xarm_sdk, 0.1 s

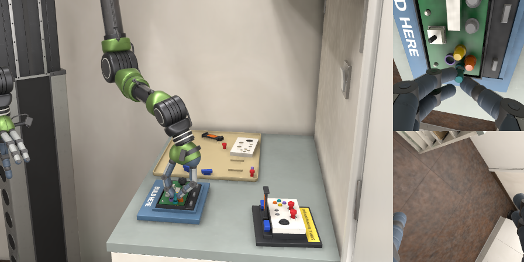R 310 -221 1003, 58 0 -82, 82 0 58, 126, tips 0 -75 146, 12 74 147, -12 74 147. L 550 145 901, -1 -29 -96, 79 58 -18, 3, tips 0 10 145, 12 -10 146, -12 -10 146. Base. Camera 1600 -653 1534, -73 61 -32, 64 77 0
right.set_servo_cartesian([310.2, -221.5, 1002.9, 144.7, 0.1, 89.8])
right.set_gripper_position(850)
right.move_thumb(0.0, -74.9, 145.6)
right.move_index(11.5, 73.7, 146.7)
right.move_middle(-11.5, 73.7, 146.7)
left.set_servo_cartesian([550.3, 144.8, 900.6, -169.3, 13.1, 128.6])
left.set_gripper_position(22)
left.move_thumb(0.0, 10.5, 145.3)
left.move_index(11.5, -10.1, 146.5)
left.move_middle(-11.5, -9.8, 146.1)
base.move(0.0, 0.0, 0.0)

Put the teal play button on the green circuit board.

right.set_servo_cartesian([310.3, -221.4, 1002.9, 144.7, 0.1, 89.8])
right.move_index(11.5, 73.6, 146.8)
right.move_middle(-11.5, 73.6, 146.8)
left.set_servo_cartesian([549.5, 144.9, 897.9, -169.3, 13.1, 128.6])
left.set_gripper_position(0)
left.move_thumb(0.0, 5.9, 144.1)
left.move_index(11.5, -2.0, 143.2)
left.move_middle(-11.5, -9.7, 146.1)
